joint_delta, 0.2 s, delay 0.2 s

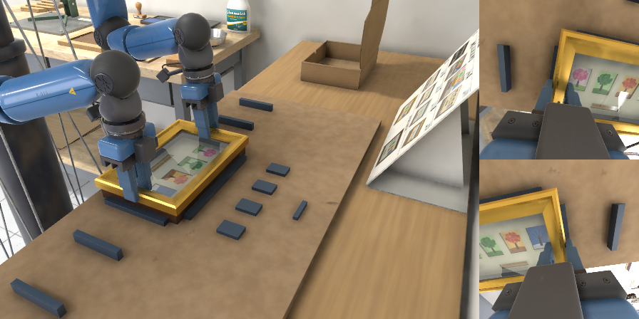R joints -14 2 105 0 -107 14, 434 -129 64, 0 0 -100, 0 -100 0, 27. L joints -16 -1 108 -2 -102 15, 433 125 64, 10 1 -100, 0 -100 -1, 27. Torso joints 784. Base. Camera 885 -563 515, -40 74 -55, 88 47 -2

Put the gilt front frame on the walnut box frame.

R498498510498492501481 L497498509496494504481 B500500500
